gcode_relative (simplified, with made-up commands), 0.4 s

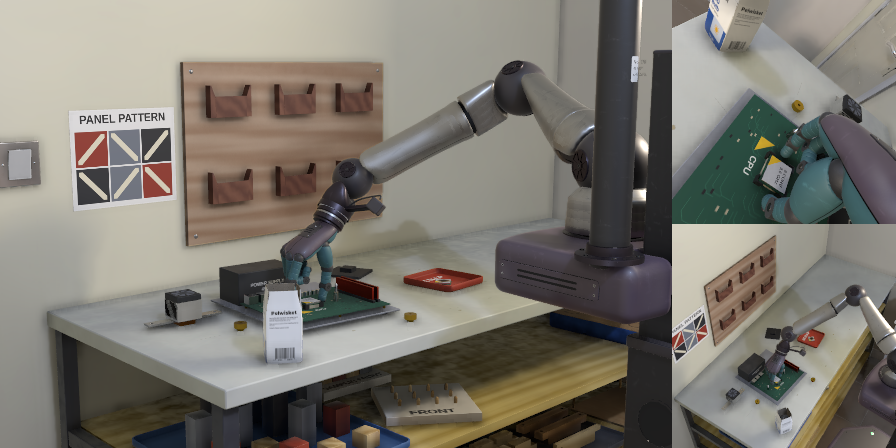R 527 245 36, 0 1 -100, -5 100 1, 30, tips 15 16 124, 15 78 125, 7 44 71, -10 41 62, -22 40 56. Base. Camera -819 1132 445, 81 -57 -17, -58 -82 0

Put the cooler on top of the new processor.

G91 G1 X-0.5 Y0.4 Z18.0 A0.0 B0.0 C0.0 S29.7
M100 (middle) 0.0 -0.1 1.0
M100 (ring) 0.1 0.1 2.5
M100 (little) -0.7 0.1 0.9
